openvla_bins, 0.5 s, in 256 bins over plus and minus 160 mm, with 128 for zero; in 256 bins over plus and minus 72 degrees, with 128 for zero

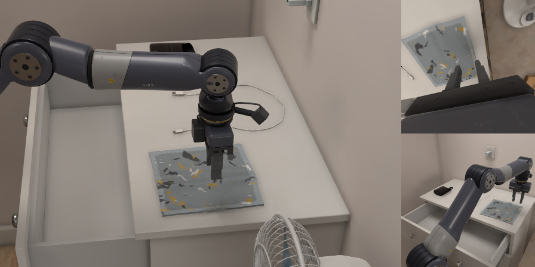R 27 67 1345, -2 79 61, 18 60 -78, 34. Camera 1897, 2 -81 -59

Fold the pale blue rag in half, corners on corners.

129 159 140 128 128 128 79
